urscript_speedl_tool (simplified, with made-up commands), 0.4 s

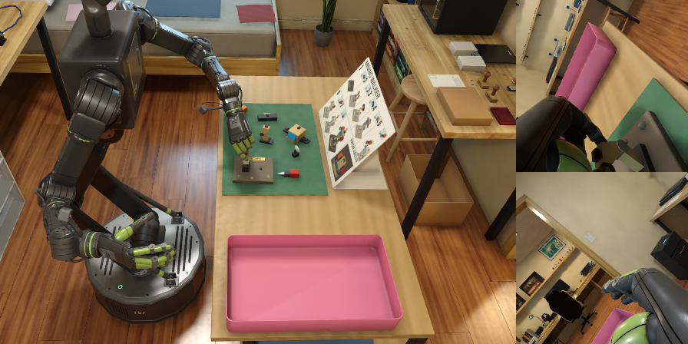R -192 865 638, 85 -4 53, 52 -10 -85, 96, tips 15 -12 123, 21 106 124, 4 106 125, -13 107 122, -28 104 102. L 2 1074 1126, 42 90 -16, 2 17 99, 8, tips 12 -33 123, 15 -67 125, 7 -45 63, -10 -43 56, -22 -42 51. Base. Camera 1963, 3 72 70, 100 -4 0

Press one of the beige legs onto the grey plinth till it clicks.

right: speedl(in_tool([-0.002, 0.003, 0.002, 0.00, 0.00, 0.00]), a=5)
right: rq_move(0)
right: set_thumb([0.000, 0.000, 0.000])
right: set_index([0.000, 0.000, 0.000])
right: set_middle([0.000, 0.000, 0.000])
right: set_ring([0.000, 0.000, 0.000])
right: set_little([0.000, 0.000, 0.000])
left: speedl(in_tool([-0.021, -0.017, -0.040, 0.03, 0.01, 0.10]), a=5)
left: rq_move(255)
left: set_thumb([0.000, 0.000, 0.000])
left: set_index([0.000, 0.000, 0.000])
left: set_middle([0.000, 0.000, 0.000])
left: set_ring([0.000, 0.000, 0.000])
left: set_little([0.000, 0.000, 0.000])
set_base([0.000, 0.000, 0.000])
